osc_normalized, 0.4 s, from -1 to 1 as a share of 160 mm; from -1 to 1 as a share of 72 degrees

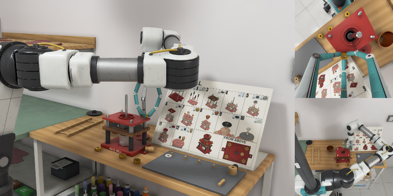R 462 -297 140, -3 4 -100, 93 36 -1, 19, tips 0 -15 199, 15 8 199, -14 8 199. Base. Camera -531 -906 471, 83 50 -22, 52 -85 2

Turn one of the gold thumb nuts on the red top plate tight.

[0.000, 0.001, -0.002, -0.017, 0.032, -0.652, 0.95, 0.000, 0.000, 0.000, -0.005, 0.004, -0.006, 0.000, 0.000, 0.000, 0.000, 0.000, 0.000]
